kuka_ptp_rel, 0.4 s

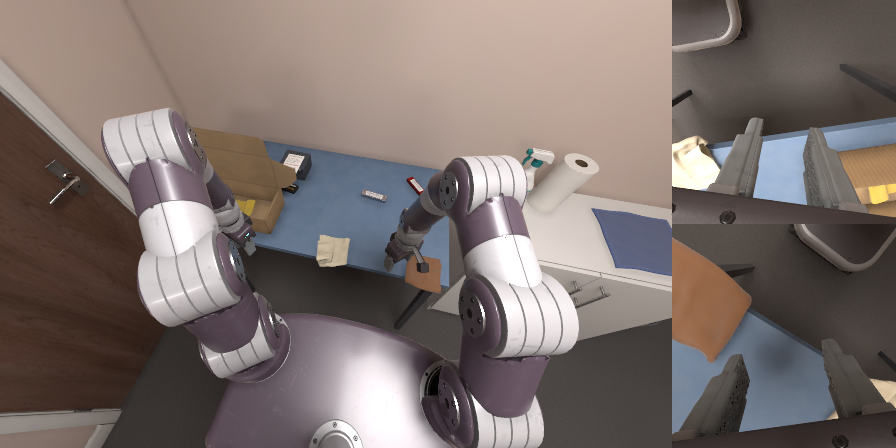R joints -17 34 29 99 0 19 -27, 410 -83 939, 0 0 -100, -69 72 0, 64. L joints 36 13 38 107 0 22 -57, 316 376 1002, 1 0 -100, 34 94 0, 37. Torso joints 811. Base. Camera 12 19 1676, 55 14 -82, 24 -97 0

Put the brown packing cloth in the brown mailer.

R: PTP_REL {A1 6.27, A2 -2.59, A3 2.20, A4 3.78, A5 0.33, A6 -4.36, A7 -22.68}
R: GRIP(60.0)
